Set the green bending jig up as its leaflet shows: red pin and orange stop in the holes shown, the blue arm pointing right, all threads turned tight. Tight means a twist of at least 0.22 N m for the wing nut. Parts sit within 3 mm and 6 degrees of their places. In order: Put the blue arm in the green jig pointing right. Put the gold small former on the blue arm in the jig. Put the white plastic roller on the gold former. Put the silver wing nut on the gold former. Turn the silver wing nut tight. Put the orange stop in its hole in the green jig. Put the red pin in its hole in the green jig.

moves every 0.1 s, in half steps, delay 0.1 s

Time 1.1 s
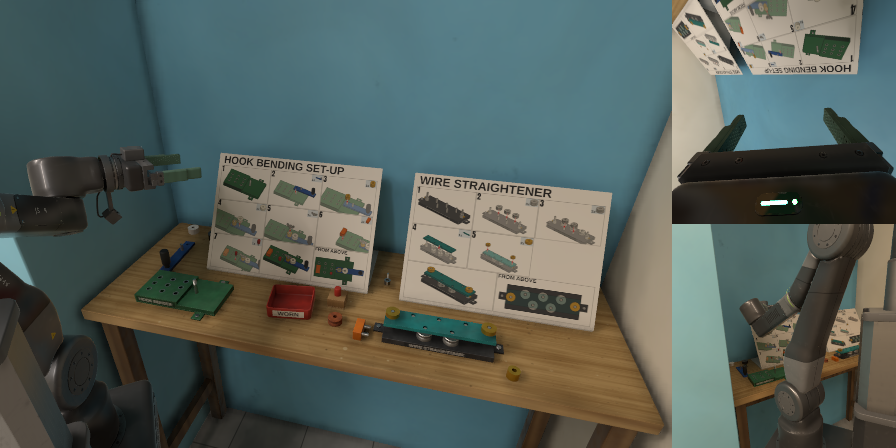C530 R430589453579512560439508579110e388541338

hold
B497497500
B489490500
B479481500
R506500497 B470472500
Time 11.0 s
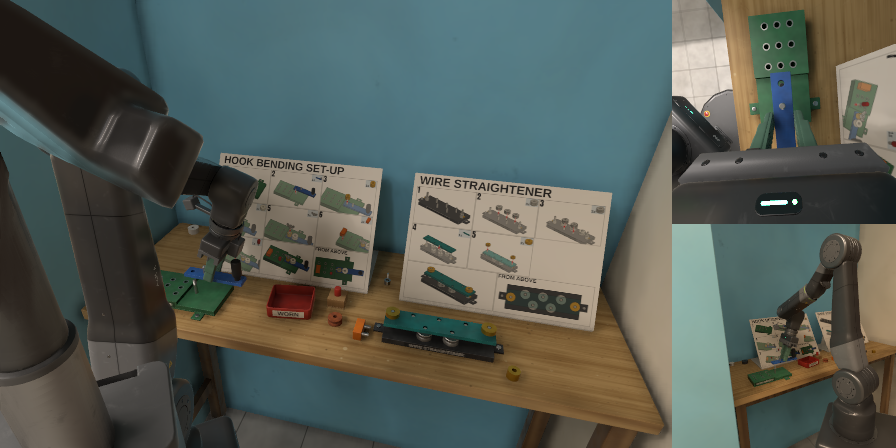C530 R436652442466594509524500597027e436539366

R500498498
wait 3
R498498500
hold
hold
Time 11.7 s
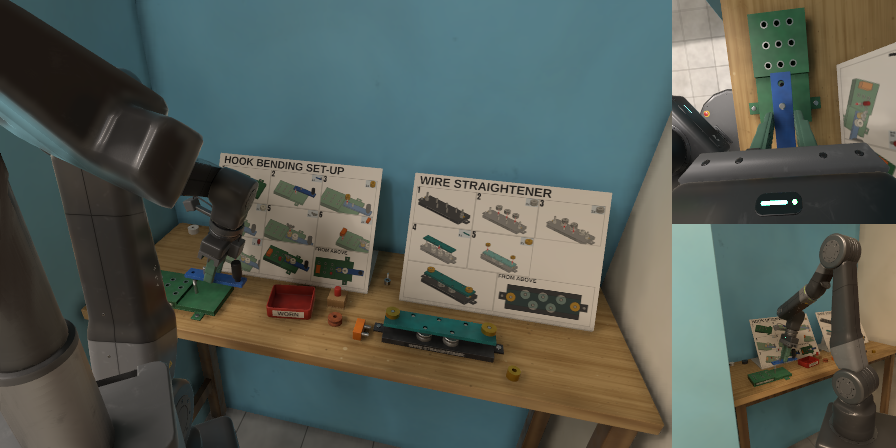C530 R436652442466594509525500597027e436539366

hold
R500500500500498498500
R500504500
R500508500
R500510498
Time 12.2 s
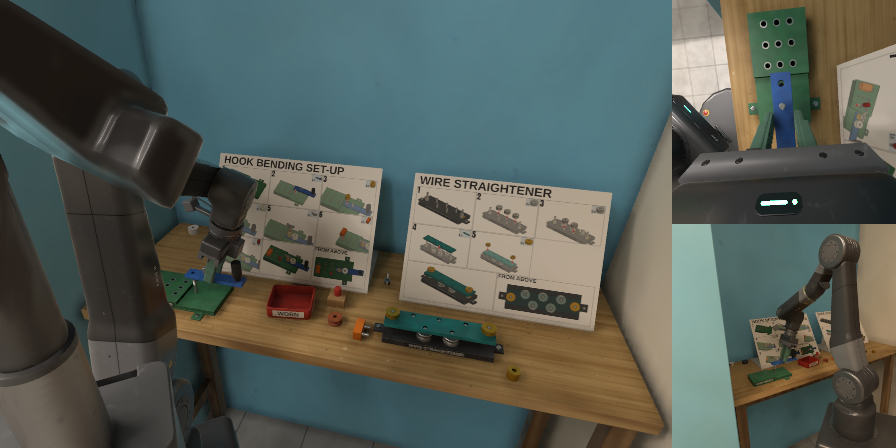C530 R436653442467594508524500597027e436539367

R500508498
R500508500500498498500
R500508500
R500508498500500500500
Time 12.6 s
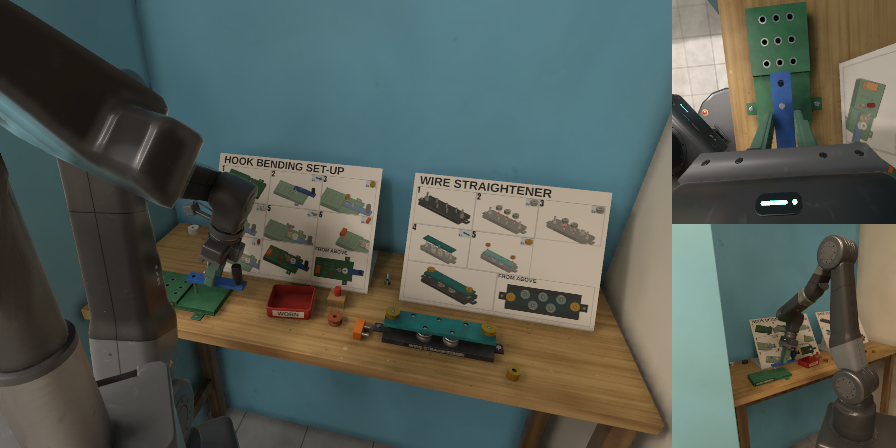C530 R436655442467594508523500597027e436539369

R500508498
R500508498
R500508498
R500508498
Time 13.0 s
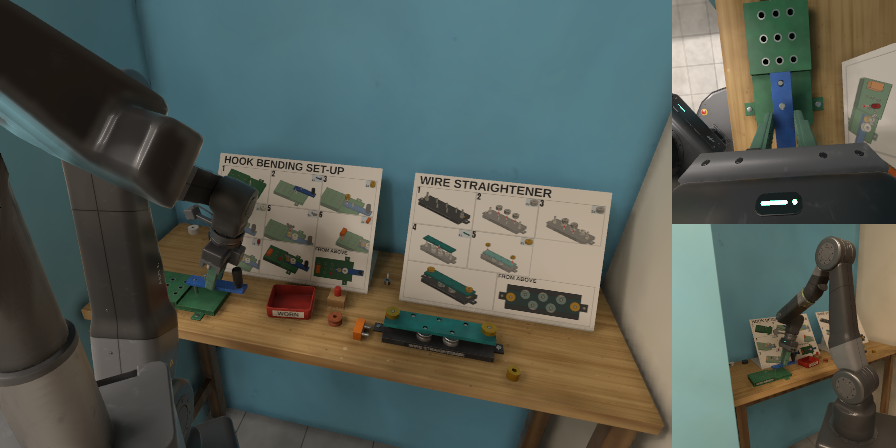C530 R436658442467594508523500597027e437540371

R500508498
R500508498
R500508500
R500508500
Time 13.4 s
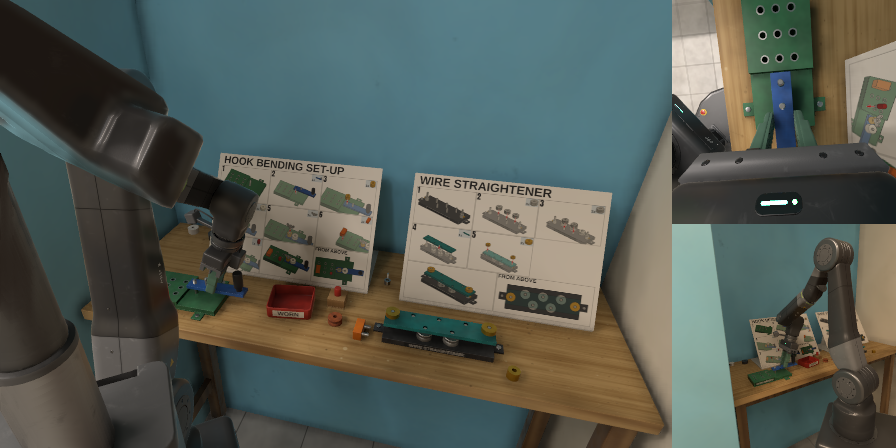C530 R436660442467594508523500597027e437540373

R500508498
R500508498
R500508498
R500508500
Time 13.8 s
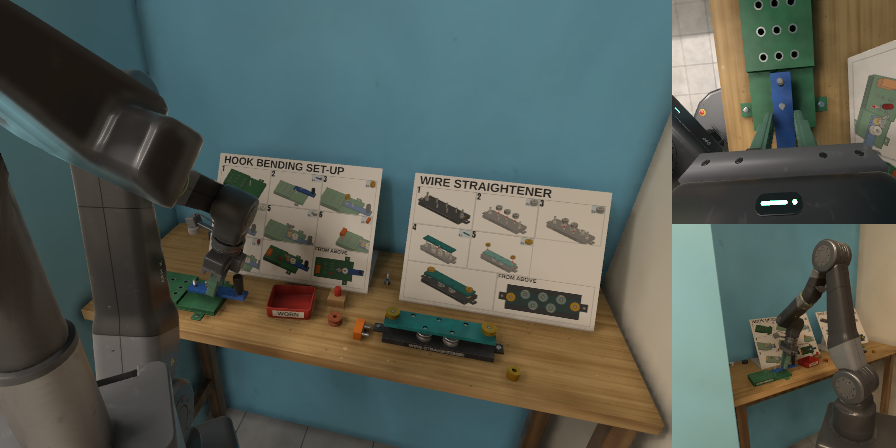C530 R436662442467594508523500597027e437541374

R500508500
R500508498
R500506498
hold
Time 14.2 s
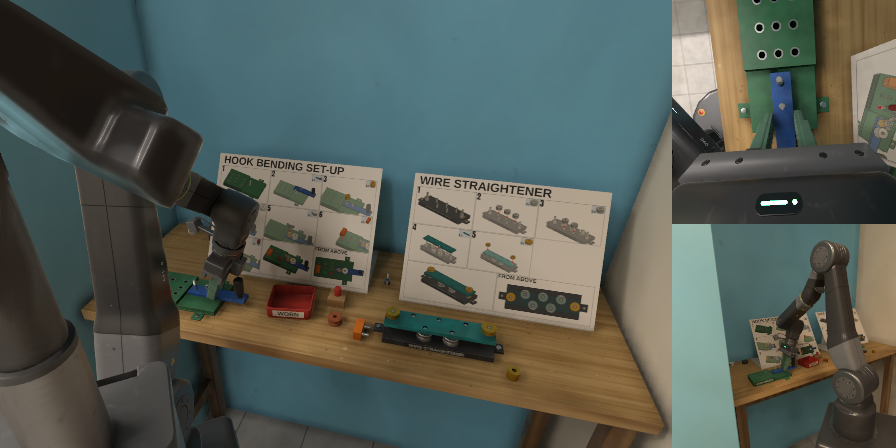C530 R436665442467594508523500597027e437541376

hold
R500502498500500500511
hold
hold
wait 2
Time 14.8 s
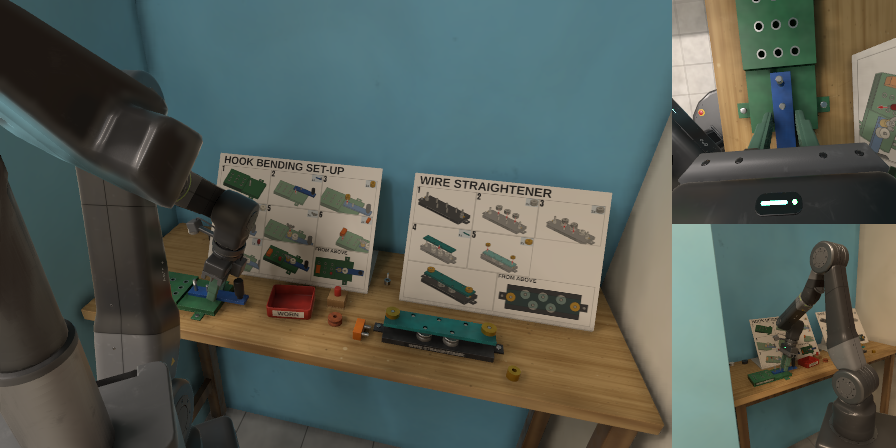C530 R436665442467594508523500597038e437541377

hold
R498498500
hold
hold
hold
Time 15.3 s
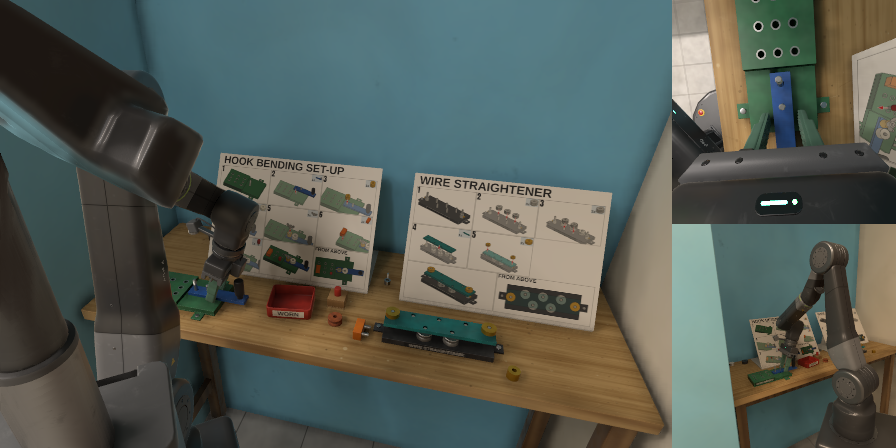C530 R436665442467594508523500597038e437541377

R502474498
R508448497500502500508
R526424500500510496500
R549410503497518492500
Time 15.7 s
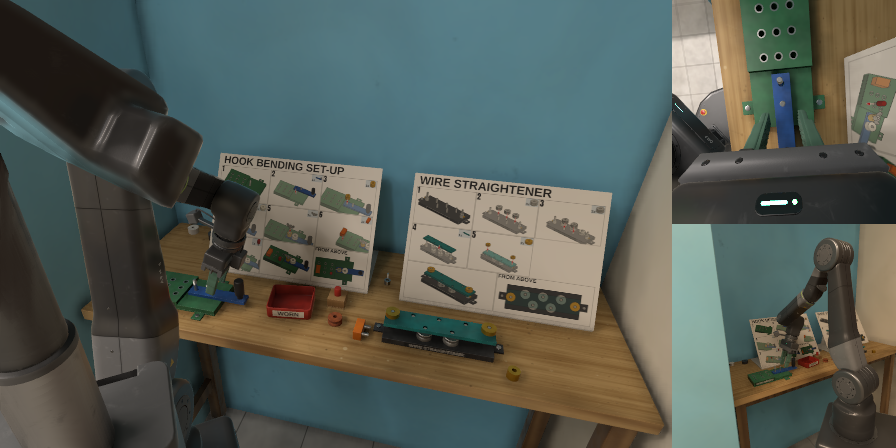C530 R438657442468594508525500597038e437540372

R567404504498530484500
R579406506502540476500
R585408504507546471500
R593412501509548471500
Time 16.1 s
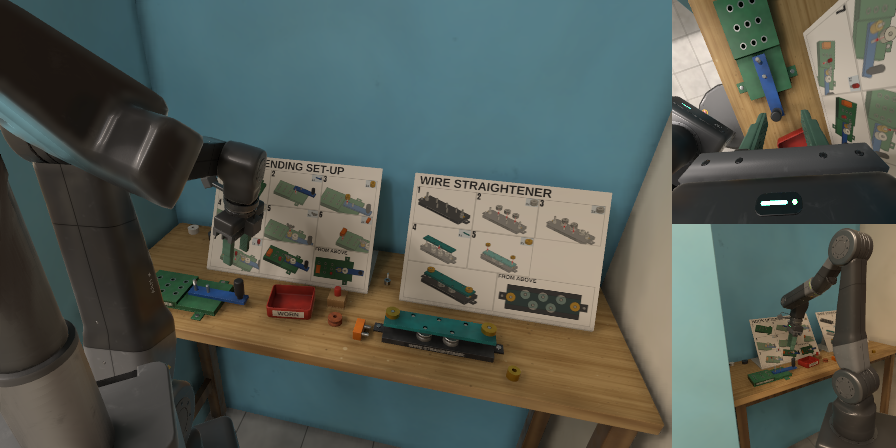C530 R456634444487598517552492585046e436537354

R600420490512552475500
R607432482512554481500
R610444469511556487500
R611454461508558495500
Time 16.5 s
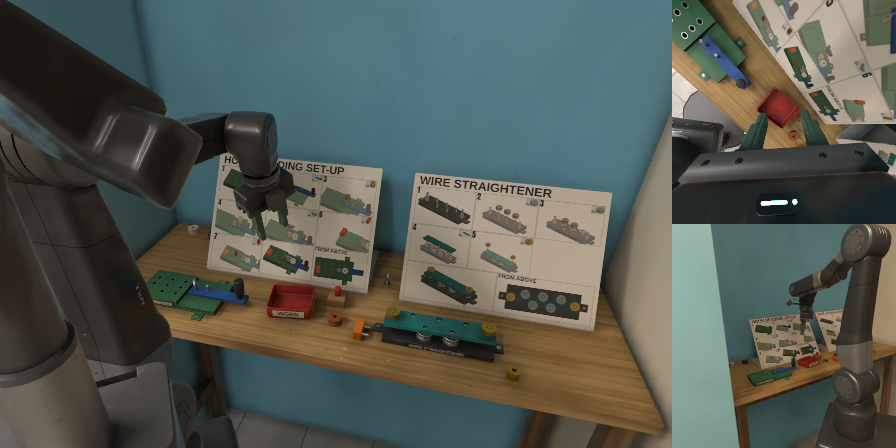C530 R479618439510596525579477557046e435537344

R612466455504558502500
R614474451504558504500
R611482447504560504500
R607486443504560504500
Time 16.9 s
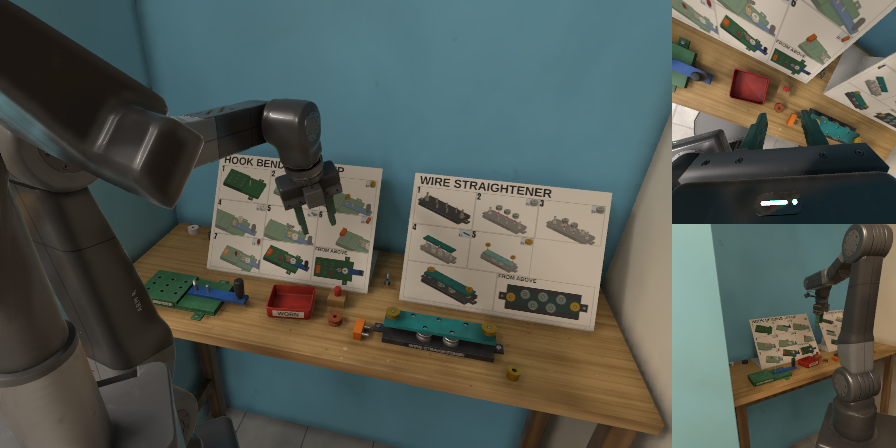C530 R503612429518596523596478516046e435537346

R607490443506560503500
R607492442506560503500
R607496440506560503500
R607500440508560503500
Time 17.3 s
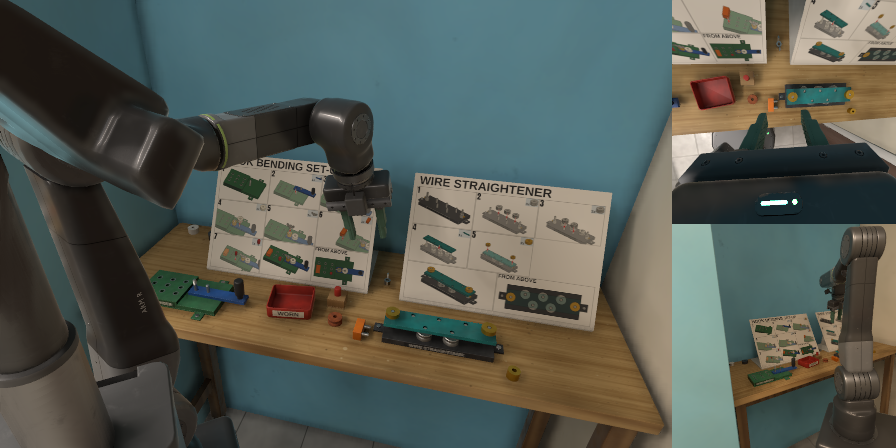C530 R527610416523596518594482471046e440537351

R607504438508560503500
R604510434508558503500
R602522430510558501500
R597532426510556499500
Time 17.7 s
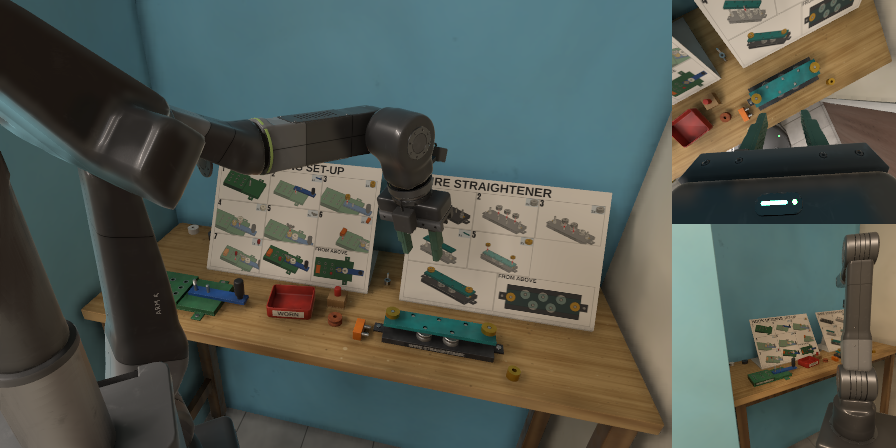C530 R550612401528595514573489432046e450539357

R589544423510554501500
R581556424510552501500
R571570423506550501500
R561580426504546504500
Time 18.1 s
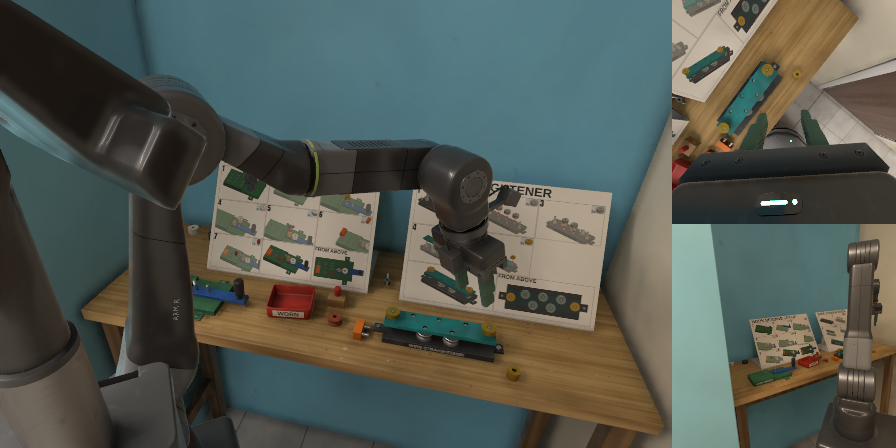C530 R568624384531595509541495409046e463542359

R558588434504544504500
R558590450504540504500
R550578495504530502500
R540562536502520498500
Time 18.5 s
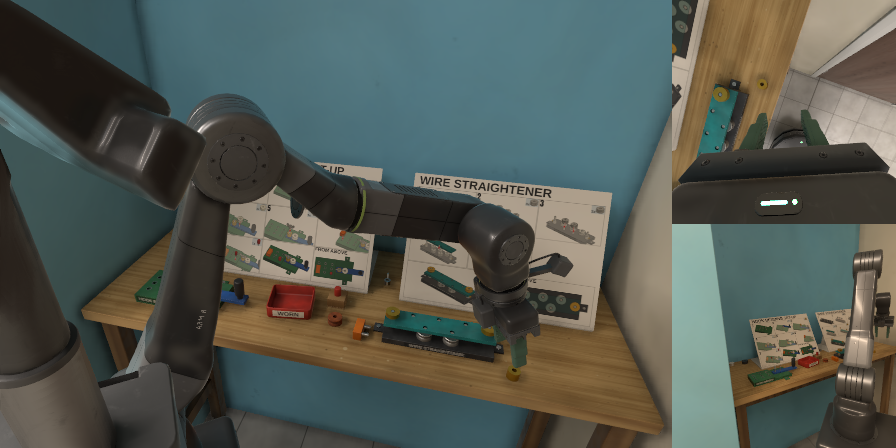C530 R581642375529596504513500401046e480548362

R527550552
R518544544502502498500
R513538527
R509530513
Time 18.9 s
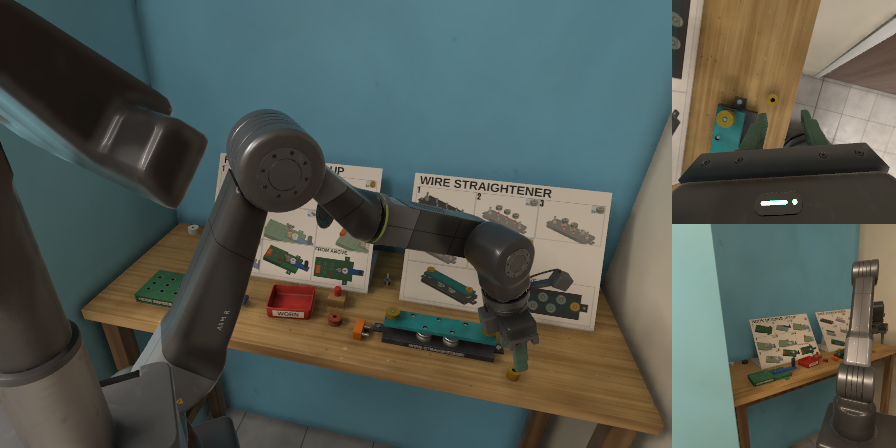C530 R586651383531595503509500400046e486552367

R504516504
hold
R498500500
hold
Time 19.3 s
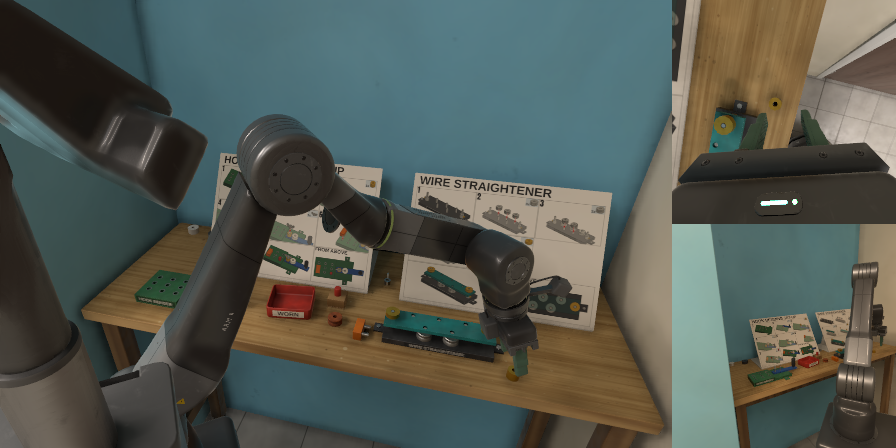C530 R587654384531595503509500400046e489554368

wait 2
R496498500
hold
R496498502
hold
R498498500
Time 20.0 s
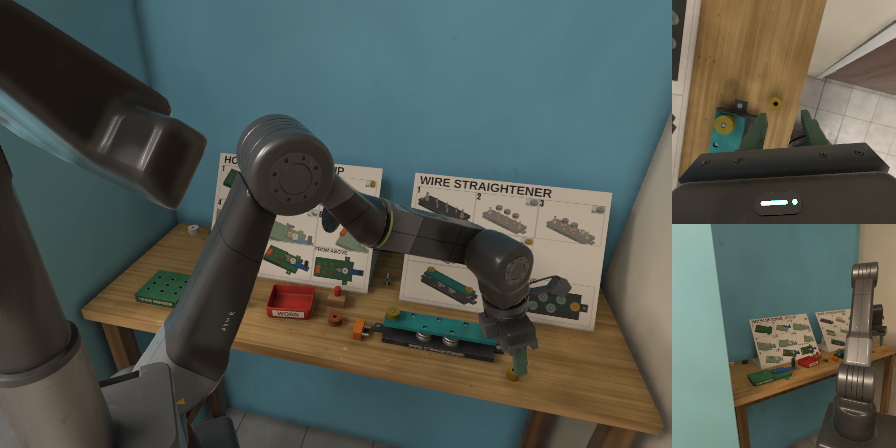C530 R587654385531595503509500400046e489554368

hold
R501506506
R506520516
R510532519498502500500
R512538517
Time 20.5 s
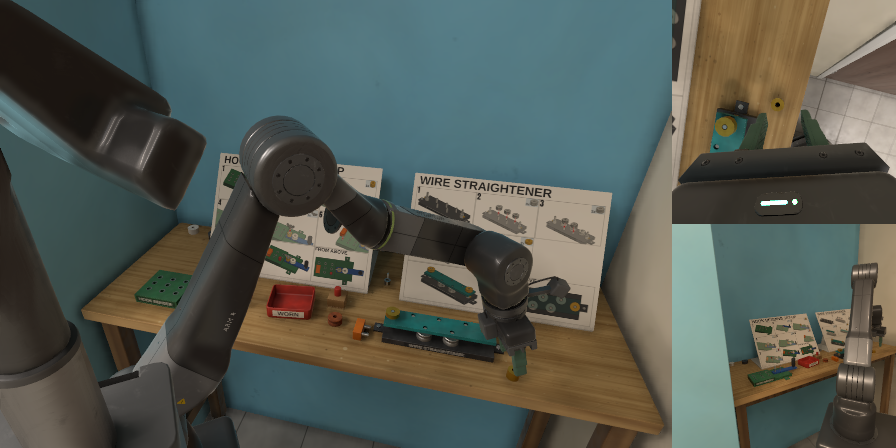C530 R588658387531595503509500400046e492556370

R511538511
R509534505
R506526501
R504520500
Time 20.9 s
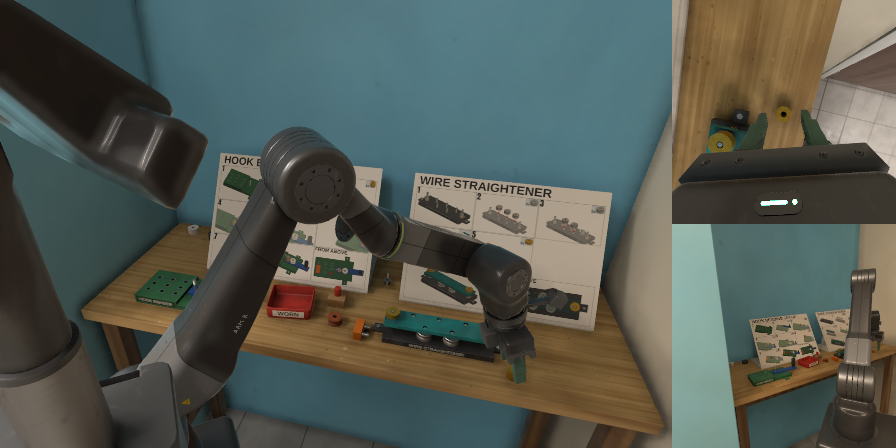C530 R591666389531595502508499400046e496560373

R502512500
hold
hold
R498498500500500500460
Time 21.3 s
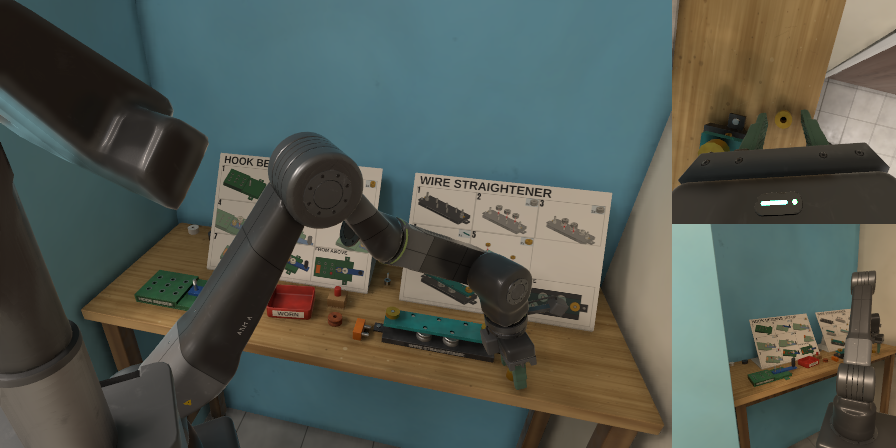C530 R591668388531595502508499400046e497561373

R498498500500500500460
R498498500500500500460
hold
R498498500500500500460
R498500500500500500477
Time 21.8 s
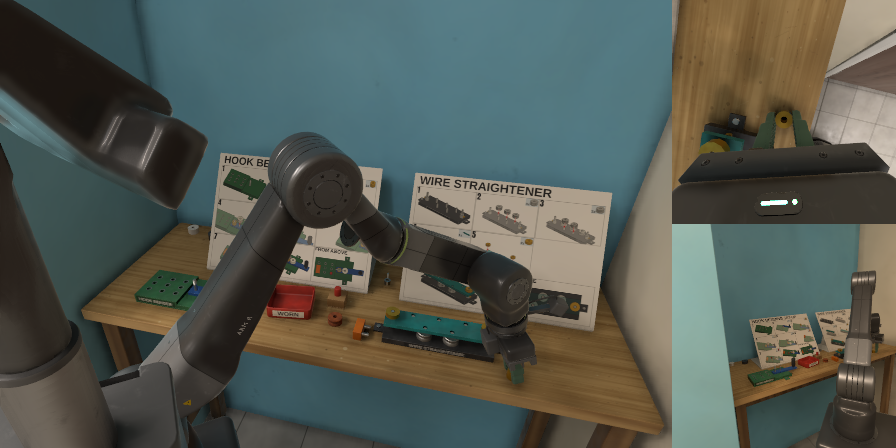C530 R591668388530595502508500400022e498561373

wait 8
R498474496
R495450488
R486442461
R472450438500498500500
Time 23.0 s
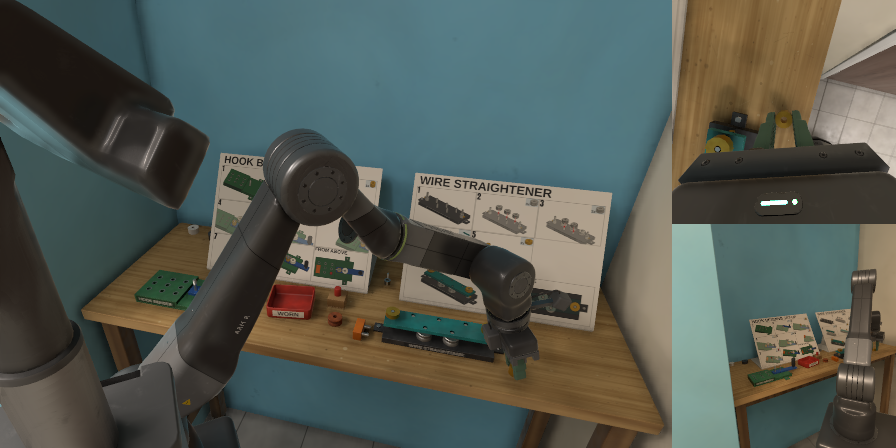C530 R591661386530595502508500400022e493557370

R441462451500494500500
R412472482498488500500
R399478512498480500500
R398480530500474498500
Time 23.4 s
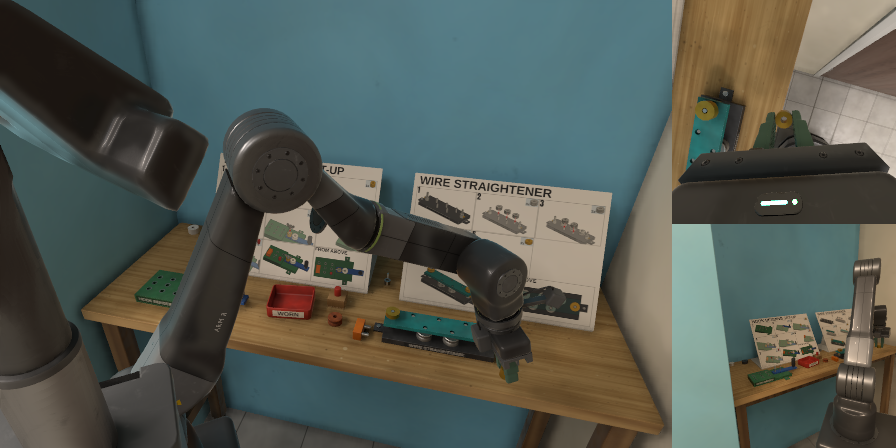C530 R576654379530595504515499401022e478547364

R399482538500472498500
R399482540498470498500
R400482544496468500500
R402484546496466502500
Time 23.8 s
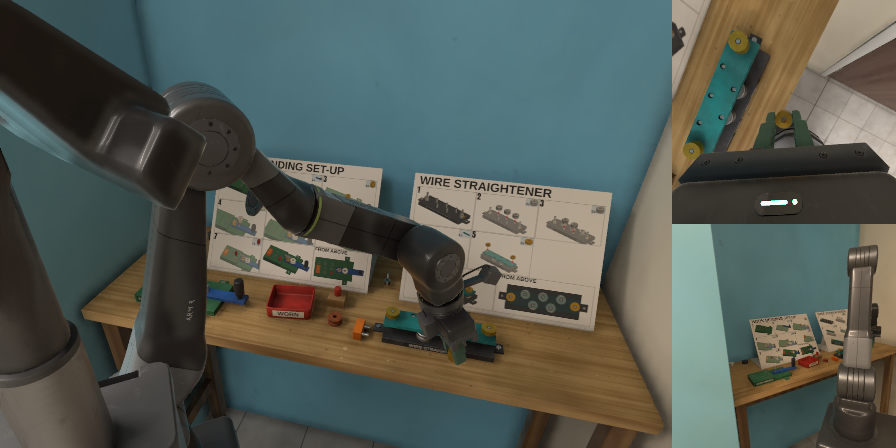C530 R554650387531595509537497407022e461541361

R404486543494464503500
R404486543494464501500
R406486543494464501500
R408488541496464502500
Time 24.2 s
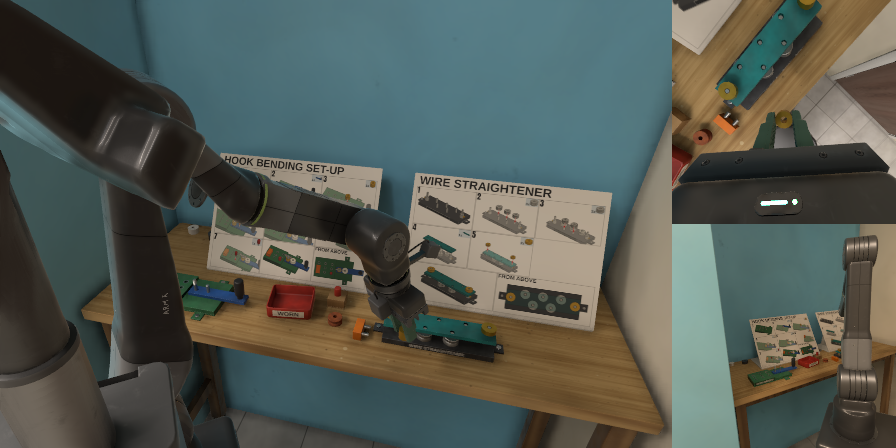C530 R533647396527595513560493420022e447538356

R411490541496464502500
R411490541496464500500
R411492541496464500500
R411492541498462500500
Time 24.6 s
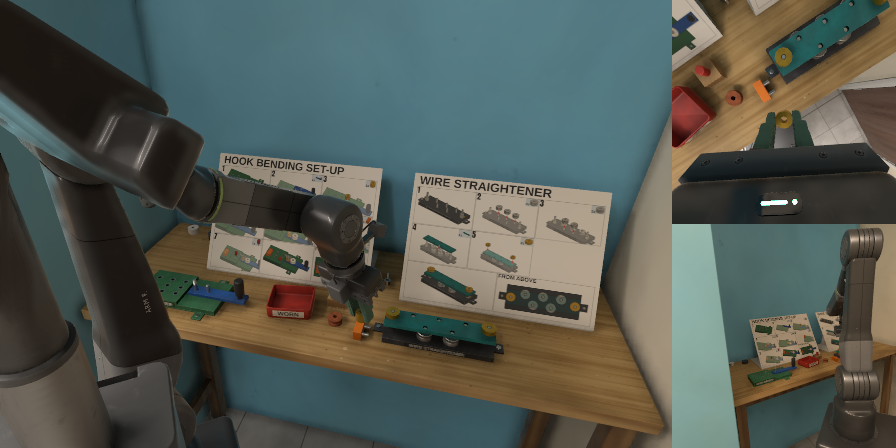C530 R514645405523596516579491440022e437537349

R413494540498462500500
R413496540498464500500
R411498541498464502500
R409498541498464502500
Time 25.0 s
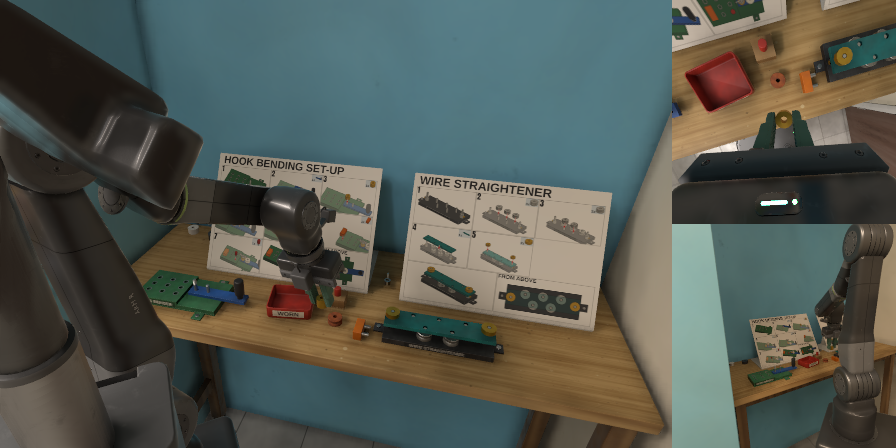C530 R495644414519596520593489464022e433537343

R409500541498464500500
R408500543500462500500
R406502543500462502500
R404504545500464502500
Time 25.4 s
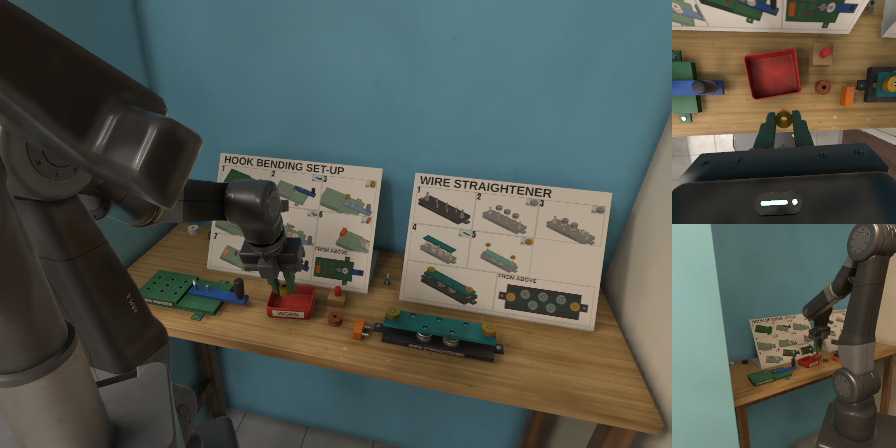C530 R475644423513596523599488492022e434537339

R402504546500464502500
R398506546500464504500
R396506546501464510500
R396508546503466514500
